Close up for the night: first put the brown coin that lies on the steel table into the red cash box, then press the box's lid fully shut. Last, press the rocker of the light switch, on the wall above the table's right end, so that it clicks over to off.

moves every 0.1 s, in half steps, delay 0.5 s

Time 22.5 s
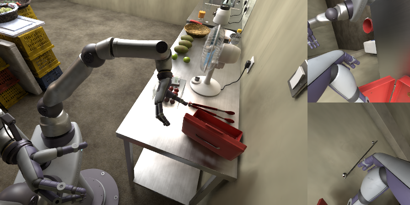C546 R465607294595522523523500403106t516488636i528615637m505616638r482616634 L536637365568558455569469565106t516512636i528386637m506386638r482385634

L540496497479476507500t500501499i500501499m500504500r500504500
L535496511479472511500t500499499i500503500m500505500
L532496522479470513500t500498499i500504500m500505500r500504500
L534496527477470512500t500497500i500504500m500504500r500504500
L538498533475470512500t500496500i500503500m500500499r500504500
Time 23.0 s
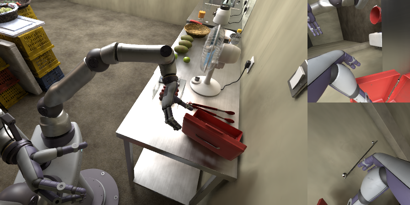C546 R465607294595522523523500403106t516488636i528615637m506616638r482616634 L547637359573554458559482579095t517504638i528393639m506391638r483391634

L541502537473470512500t500495500i500503500m500499500r500505500
L541510537473470514500i500503500m500499500r500505500
L539514537473470516500t500496500i500503500
L536518533470472520500t500499500i500500499
L534522529470474522500t500494500i500502500m500503500r500500501
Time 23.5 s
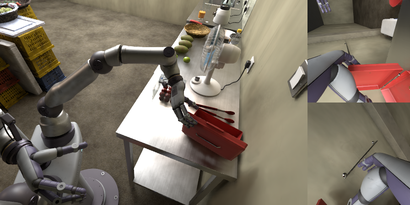C546 R465607294595522523523500403106t516488636i528615637m506616638r482616634 L556636364577555467536506593090t516502637i527397638m505395638r483396634

L536530531470476522500t500502500i500499500m500504500
L536534533470478522500t500505500i500496500m500501500r500495500
L534532535470478524500
L528528528468480526500i500497500
L526530526468480526500t500504500i500496500m500496500r500496500
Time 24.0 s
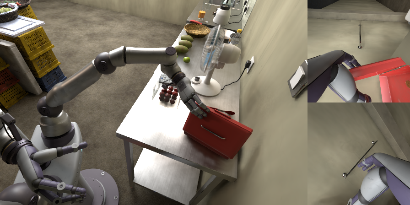C546 R465607294595522523523500403106t516488636i528615637m506616638r482616634 L566637374576558472507536593083t517497637i527400638m505395638r484400633

L526532524470480528500i500497500r500497500
L522532522470482530500t500506500i500495500m500495500r500495500
L518528521470484532500
L508518527474486532500t501501500
L500510530476488532500t501497501m500499500
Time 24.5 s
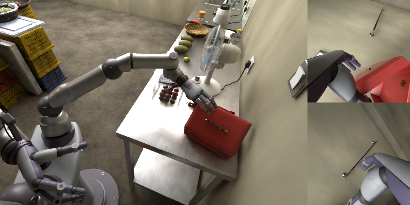C546 R465607294595522523523500403106t516488636i528615637m505616638r482616634 L574646382569566469480558579089t516502637i527396638m505396638r483396634

L492508531479488535500t501495501
L488514523485490539500
L487520513491490539500
L490530497497490538500t499499500
L493532485501490536500
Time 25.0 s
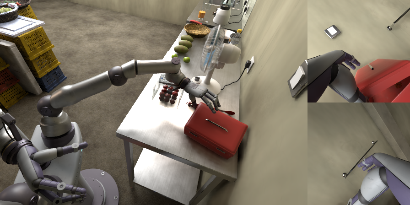C546 R466607294595522523523500403106t516488636i528615637m506616638r482616634 L579654388554574459451567556105t516512636i528391638m505391638r483390634

L493530479504492530500
L495518486503494518500
hold
L500500500
hold
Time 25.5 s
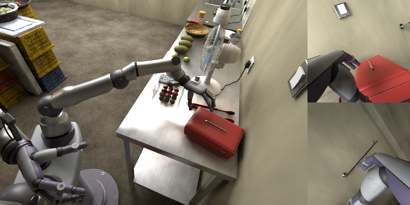C546 R465607294595522523523500403106t516488636i528615637m506616638r482616634 L575660392528584454423548541100t517507637i528390638m506391638r483390634

hold
hold
L500504500
L500508500
L500510500
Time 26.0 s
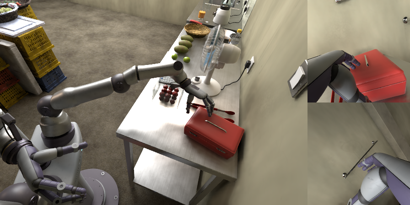C546 R465607294595522523523500403106t516488636i528615637m506616638r482616634 L573663390520588456416538539100t516507637i528390638m506391638r483390634

L500512500
L500514500
L500514500r500501501
Lr500502501
hold
hold
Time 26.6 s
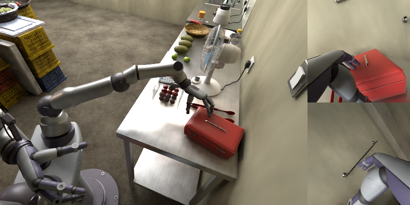C546 R465607294595522523523500403106t516488636i528615637m506616638r482616634 L573664390520588456417539539100t516507637i528390638m506391638r483389633

Rt506503501i500503499m500501500 Lr500502501
Rt537526501i502514494m500509499r500504499
Rt562559487i503530483m500525494r499513495
Rt558588465i504537474m500538486r498524489
Rt518597449i504531474m500538481r496536478 Lr500502501
Rt487573456m500527483r497530479
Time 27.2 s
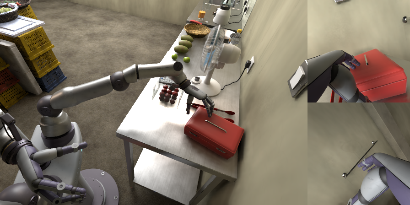C546 R465607294595522523523500403106t518488636i528615637m506616638r482616634 L574665390522587456417540539100t516507637i528390638m505390638r483389634

Rt476539477m500516486r498517486
Rt487512493i500502497m500508491r499508492
Rt491505499
R510498501502496498500m500502497 L496498500502500506500r500502501
R526492500508488495500m500500499 L492474501504502504500
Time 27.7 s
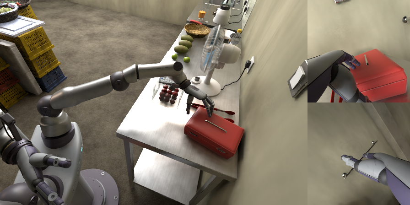C546 R465607294595522523523500403044t580600589i533658607m506662620r479652614 L574665390522587456417540539100t516507637i528390638m506390638r483390634

R544482497515480489500r500500499 L486444503506502502500t500505499i500497500m500494500r500497500
R558472498519472481500t501500500r500501499 L476420504508504499500t500506499i500496500r499493499
R568466501522468480500r500500499 L464410505512508495500i500495499
R572464507522468480500 L447408510515514491500
R575462517519470481500 L431418515517520487500
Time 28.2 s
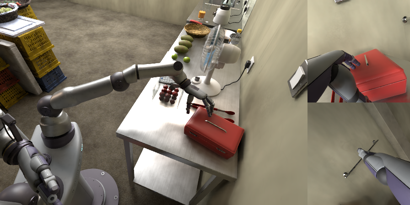C546 R468606294594520527527502404034t562614582i534660605m505670611r478660606 L573662390520588457417539540100t516507637i528390638m505390638r483391635

R578462528517472483500t498501500 L418432518519526485500
R584462536517474485500 L408446521521532484500
R587464540515478487500 L400462525522534480500
R589468547513480489500t501500500 L396474528522536478500
R590468553511482491500 L394480528520536477500
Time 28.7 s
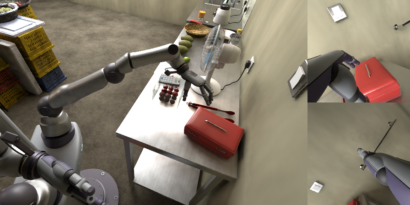C546 R487596297584497554554512417034t563614582i534660604m506670611r478660605 L562640393523591466425539553106t516512636i528385637m505385638r482384634

R590468555511482491500t499500500 L394486530520536477500
R590468557513484491500t497501500 L392490530520536475500
R592470559513486491500t496502500 L394494530520536473500
R592470563513486491500t501500500 L391496532518536473500
R590470561515486489500t501500500 L400498529516534475500
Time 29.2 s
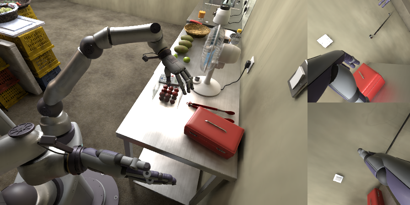C546 R507587308570481569571514431034t562614582i534660604m506670611r478660605 L538630400531592476450538578106t516513636i528385637m506385638r482384634

R590472563515486489500t499500500 L414498528516528477500
R590474563515486489500t499500500 L432498521513522481500
R590472563515484489500t497501500 L451500516509516487500
R590474563515484489500t501500500 L471500510505510492500
R590476563517484487500t500501500 L488500505502506498500
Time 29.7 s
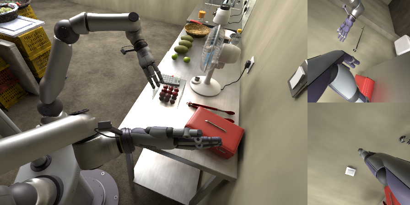C546 R532578324557468576582513444034t561614582i534660604m506670611r478660605 L509627408547586479488530595106t516513636i528385637m505385638r482384634

R588476563517484487500t502499500
R588478561517482487500
R578480556515484489500
R567486549513486491500t499500500
R550486536511490493500t499500500
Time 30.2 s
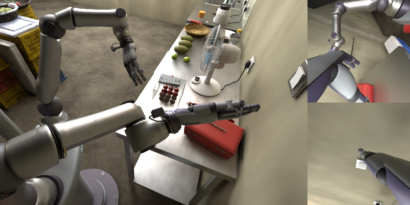C546 R557569342538451578592510461034t561614582i534660604m505670611r478660605 L495626412556580478508522597106t516513636i528385637m506385638r482384634

R534494525506494494500
R521494516504496496500
R515500511504498498500
R506498506
hold
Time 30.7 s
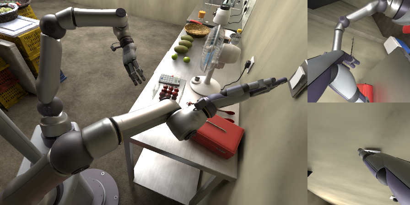C546 R576564356522439576597504476034t561614582i534660604m505670611r478660605 L495626413556580478508522597106t516513636i528385637m505385638r482384634

R500500500500500500500
hold
hold
R512496497498498500500
R523496494496496500500
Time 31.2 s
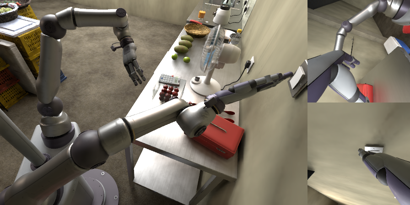C546 R579563358519437575597503478034t561614582i534660604m506670611r478660605 L495626413556580478508522597106t516513636i528385637m505385638r482384634

R531498492494498500500
R529496492494498500500
R525498494
R518498495m500499501
R516498497m500501500
R514500497m500503497
Rm500505494
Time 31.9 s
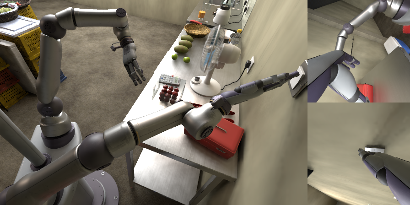C546 R584563357517440578598502480034t561614582i534660604m506670611r478660605 L495626413556580478508522597106t516513636i528385637m506385638r482384634

Rm500508491
Rm500510488
Rm500511487
R502506496m500511486
R491512491500494494500m500512485
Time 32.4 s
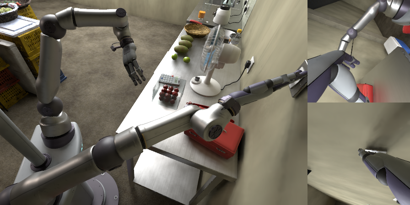C546 R588562357517441579598502480031t561614582i534660604m506664618r478660605 L495626413556580478508522597106t516513636i528385637m505385638r482384634

R475524484499484486500m500512485
R456540471495478480500m500510487
R440554464494474477500m500507490
R433564455494472475500m500499501
R439574449492472475500m500494508 L500500500
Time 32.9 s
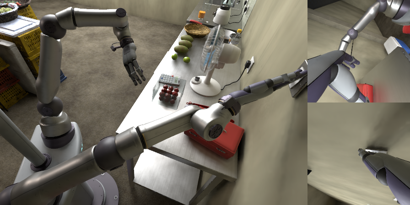C546 R587563357514440579598500482033t561614582i534660604m505667614r478660605 L495626413556580478508522597106t516513636i528385637m506385638r482384634

R444580444492472475500
R446582442494472475500m500496506
R450582442494474477500
R454582441493476479500
R460576445493480481500
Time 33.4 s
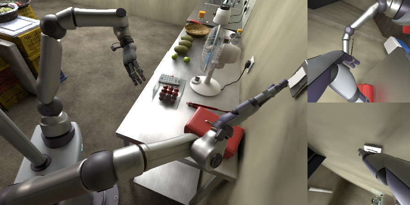C546 R571578347484444582598480506036t561614582i534660604m505674605r478660605 L495626413556580478508522597106t516513636i528385637m506385638r482384634

R465564453495482484500m500501499
R473548464497486488500m500499500
R482534475499490492500
R489516485r500500501
hold
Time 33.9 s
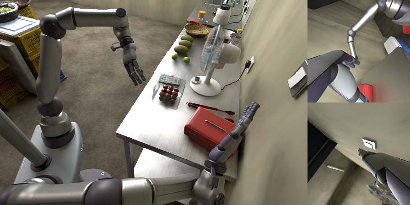C546 R558598333459454579590465526034t561614582i534660604m506670611r478660605 L495626413556580478508522597106t516513636i528385637m505385638r482384634

R498500500m500501500
hold
hold
hold
Rm500501499
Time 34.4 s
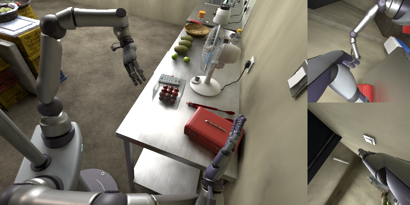C546 R553608325449459576584459535034t561614582i534660604m506669611r478661606 L495626413556580478508522597106t516513636i528385637m505385638r482384634

Rm500499500
hold
hold
hold
Rm500501500
hold
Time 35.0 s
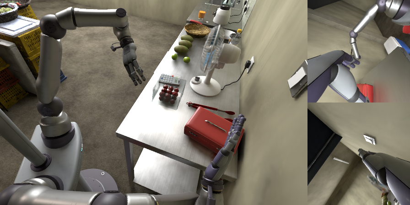C546 R553608326449459576584459535034t561614582i534660604m505670611r478660606 L495626413556580478508522597106t516513636i528385637m506385638r482384634

hold
hold
Rm500501499
Rm500499500
Rm500499500
hold
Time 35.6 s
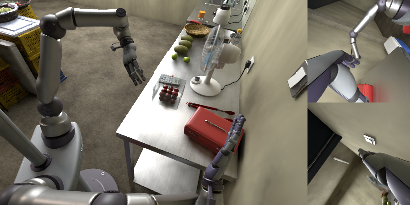C546 R553608326449459576584459535034t561614582i534660604m505670611r478660606 L495626413556580478508522597106t516513636i528385637m506385638r482384634

hold
Rm500501500
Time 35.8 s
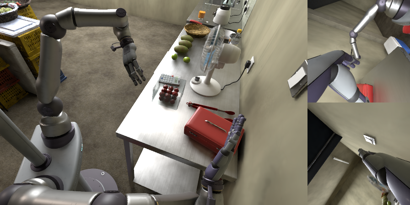C546 R553608326449459576584459535034t561614582i534660604m506670611r478660606 L495626413556580478508522597106t516513636i528385637m506385638r482384634

hold
hold
hold
Rm500501499
Rm500499500
hold
Rm500499500
hold
hold
hold
Rm500500501
hold
Rm500501500
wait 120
done
